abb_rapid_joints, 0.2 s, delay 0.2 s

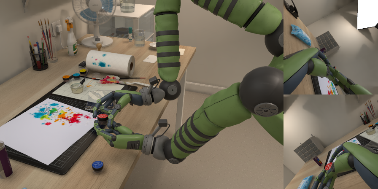R joints 45 47 9 131 -21 -77 46, 609 -404 121, 85 40 -36, 46 -88 12, 33, tips 16 6 146, 15 74 143, 6 34 79. L joints -37 98 6 71 2 -76 68, 607 -409 109, 32 -94 12, -94 -33 -7, 17, tips 16 -19 148, 15 -64 144, 6 -37 67. Torso joints 474. Camera 821 330 646, -37 -78 -50, -90 43 1
T_ROB_R: MoveAbsJ [44.7,46.7,9.4,130.6,-21.4,-77.3,46.4], vmax, fine, tool0;
T_ROB_R: g_MoveTo 32.8;
T_ROB_R: Set_thumb [15.9,6.3,146.1];
T_ROB_R: Set_index [15.4,73.8,143.3];
T_ROB_R: Set_middle [6.1,34.3,79.1];
T_ROB_L: MoveAbsJ [-37.4,97.9,5.8,70.8,2.2,-75.8,68.3], vmax, fine, tool0;
T_ROB_L: g_MoveTo 16.7;
T_ROB_L: Set_thumb [16.0,-18.7,147.9];
T_ROB_L: Set_index [15.5,-64.2,144.3];
T_ROB_L: Set_middle [6.4,-36.7,67.5];
Set_torso [474.4];

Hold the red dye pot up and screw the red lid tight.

T_ROB_R: MoveAbsJ [44.8,47.1,9.3,130.6,-21.5,-78.7,46.0], vmax, fine, tool0;
T_ROB_R: g_MoveTo 12.2;
T_ROB_R: Set_thumb [15.2,13.2,146.0];
T_ROB_R: Set_index [15.4,67.7,143.4];
T_ROB_R: Set_middle [6.2,34.0,80.7];
T_ROB_L: MoveAbsJ [-37.4,97.8,5.8,70.8,2.2,-75.8,68.4], vmax, fine, tool0;
T_ROB_L: g_MoveTo 1.7;
T_ROB_L: Set_thumb [16.0,-33.6,147.9];
T_ROB_L: Set_index [16.5,-44.1,137.3];
T_ROB_L: Set_middle [6.7,-36.7,65.7];
